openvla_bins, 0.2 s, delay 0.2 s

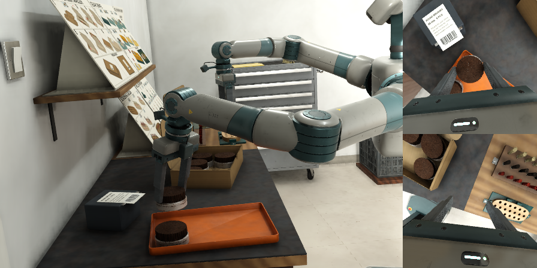R 107 -90 1888, 9 97 23, -21 -20 96, 100. L -84 157 1221, -13 91 40, 65 -22 72, 79. Base. Camera 519, -8 -97 -23

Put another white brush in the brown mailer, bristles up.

128 128 128 128 128 128 199 136 111 162 128 131 128 138 128 128 128
